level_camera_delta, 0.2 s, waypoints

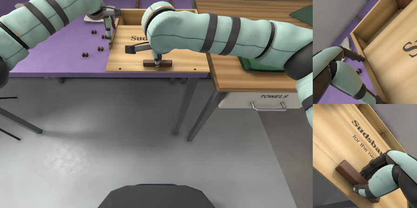R 4 345 379, 1 100 0, 1 0 100, 13, tips 13 25 104, 17 50 105, 4 51 105. L -178 342 535, 0 100 1, 4 1 -100, 81, tips 13 11 102, 18 -89 104, 3 -113 99. Base. Head 0 45. Camera 435, 0 86 52, 100 0 0

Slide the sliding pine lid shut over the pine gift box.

R500500508500500500487t501516495i500491497m500494498 L500504500499500499500t500499501i500501500m500501500 B499500500 E505499
